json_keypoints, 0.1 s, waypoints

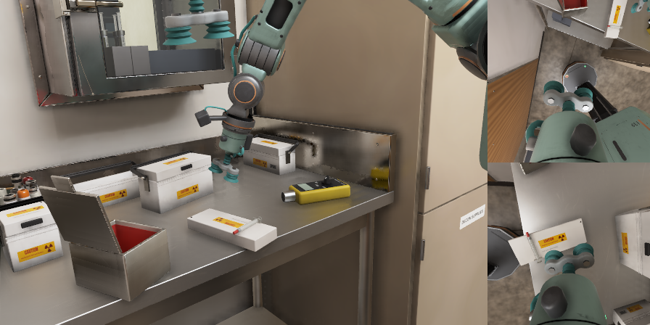R 576 -286 133, 33 -2 -95, 80 -53 29, 40. L 502 107 396, 1 -16 -99, -67 -74 11, 40. Camera 396 516 376, 16 -95 -26, -99 -15 -5
{"right": {"points": [536.5, -283.5, 246.8, 551.5, -270.0, 124.7, 599.6, -301.6, 141.9]}, "left": {"points": [500.5, 125.6, 514.3, 481.8, 84.8, 399.0, 521.9, 128.9, 392.5]}}

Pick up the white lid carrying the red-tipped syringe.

{"right": {"points": [578.0, -285.5, 189.5, 582.8, -281.0, 69.3, 599.5, -291.7, 71.2]}, "left": {"points": [501.3, 124.8, 514.1, 482.5, 84.1, 398.9, 522.6, 128.2, 392.3]}}
